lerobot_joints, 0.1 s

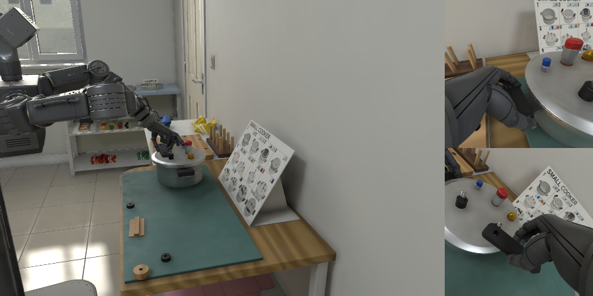R joints 107 46 -112 121 58 -72 89, 512 -148 180, -1 0 -100, 99 -10 -1, 21, tips 13 22 104, 21 55 105, 5 56 105, -8 35 47, -18 35 43. L joints 103 25 -142 83 64 7 99, 615 58 92, -10 -63 -77, -99 16 0, 61, tips 13 -3 105, 18 -76 105, 4 -76 105, -11 -76 102, -23 -77 91. Torso joints 707. Base. Camera 184 -1386 624, 40 86 -33, 91 -42 0
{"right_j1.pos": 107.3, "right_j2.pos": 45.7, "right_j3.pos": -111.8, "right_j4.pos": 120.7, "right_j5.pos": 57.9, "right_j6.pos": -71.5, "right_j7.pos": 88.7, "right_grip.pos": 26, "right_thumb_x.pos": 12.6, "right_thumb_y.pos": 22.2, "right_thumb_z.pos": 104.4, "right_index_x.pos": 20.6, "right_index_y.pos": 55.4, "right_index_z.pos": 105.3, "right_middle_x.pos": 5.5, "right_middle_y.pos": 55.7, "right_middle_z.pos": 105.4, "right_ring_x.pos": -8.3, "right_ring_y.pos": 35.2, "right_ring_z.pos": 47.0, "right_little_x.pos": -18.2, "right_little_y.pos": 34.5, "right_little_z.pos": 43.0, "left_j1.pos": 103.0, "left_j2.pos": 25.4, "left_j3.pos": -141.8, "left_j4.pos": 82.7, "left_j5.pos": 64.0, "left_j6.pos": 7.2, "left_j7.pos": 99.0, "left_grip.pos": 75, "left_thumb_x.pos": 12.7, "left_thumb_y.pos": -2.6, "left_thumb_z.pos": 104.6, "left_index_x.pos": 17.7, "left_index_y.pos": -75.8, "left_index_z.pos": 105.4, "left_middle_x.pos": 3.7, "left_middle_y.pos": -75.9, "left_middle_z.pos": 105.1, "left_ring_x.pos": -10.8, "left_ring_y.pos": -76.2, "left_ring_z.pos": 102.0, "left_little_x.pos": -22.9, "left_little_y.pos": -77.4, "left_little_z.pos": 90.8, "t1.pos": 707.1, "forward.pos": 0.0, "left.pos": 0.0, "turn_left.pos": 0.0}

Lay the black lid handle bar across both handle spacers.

{"right_j1.pos": 109.6, "right_j2.pos": 33.2, "right_j3.pos": -113.1, "right_j4.pos": 111.0, "right_j5.pos": 62.4, "right_j6.pos": -69.9, "right_j7.pos": 91.3, "right_grip.pos": 7, "right_thumb_x.pos": 14.4, "right_thumb_y.pos": 40.6, "right_thumb_z.pos": 98.8, "right_index_x.pos": 19.1, "right_index_y.pos": 46.6, "right_index_z.pos": 102.6, "right_middle_x.pos": 4.9, "right_middle_y.pos": 46.8, "right_middle_z.pos": 102.2, "right_ring_x.pos": -8.4, "right_ring_y.pos": 35.4, "right_ring_z.pos": 46.8, "right_little_x.pos": -17.6, "right_little_y.pos": 33.7, "right_little_z.pos": 43.6, "left_j1.pos": 102.9, "left_j2.pos": 25.4, "left_j3.pos": -141.8, "left_j4.pos": 82.6, "left_j5.pos": 64.1, "left_j6.pos": 7.1, "left_j7.pos": 98.9, "left_grip.pos": 56, "left_thumb_x.pos": 12.5, "left_thumb_y.pos": -8.6, "left_thumb_z.pos": 105.3, "left_index_x.pos": 17.9, "left_index_y.pos": -72.8, "left_index_z.pos": 105.3, "left_middle_x.pos": 3.7, "left_middle_y.pos": -73.8, "left_middle_z.pos": 105.8, "left_ring_x.pos": -10.0, "left_ring_y.pos": -76.6, "left_ring_z.pos": 101.9, "left_little_x.pos": -22.8, "left_little_y.pos": -77.5, "left_little_z.pos": 91.1, "t1.pos": 707.4, "forward.pos": 0.0, "left.pos": 0.0, "turn_left.pos": 0.0}
